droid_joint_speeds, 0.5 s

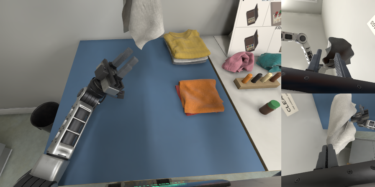R joints 117 16 -58 72 91 -104 -32, 478 -29 605, 43 34 -84, -89 1 -45, 2. L joints 10 6 -20 86 141 -59 -111, 439 -6 272, 23 -75 61, 96 29 0, 34. Torso joints 443. Base. Head -5 55. Camera 112 -7 545, 57 -5 -82, -9 -100 0

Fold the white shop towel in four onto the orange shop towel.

[0.00, 0.00, 0.00, 0.00, 0.00, 0.00, 0.00, 0.98, 0.04, -0.04, -0.03, 0.00, -0.03, 0.06, 0.02, 0.69, 0.000, 0.000, 0.000, 0.000, 0.00, 0.00]
